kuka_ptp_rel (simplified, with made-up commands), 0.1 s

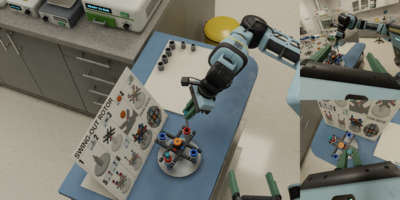R joints 126 42 -81 104 -103 85 55, 581 -182 1134, 53 8 -84, 13 -99 -2, 16. L joints 70 38 -13 120 115 -65 135, 425 116 1226, 6 -100 -7, -93 -3 -37, 110. Torso joints 431. Base. Camera 616 591 2296, 7 -59 -81, -99 4 -11

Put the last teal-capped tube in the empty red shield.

R: PTP_REL {A1 -0.36, A2 -0.35, A3 -0.29, A4 -0.31, A5 -0.24, A6 0.15, A7 0.46}
R: GRIP(10.0)
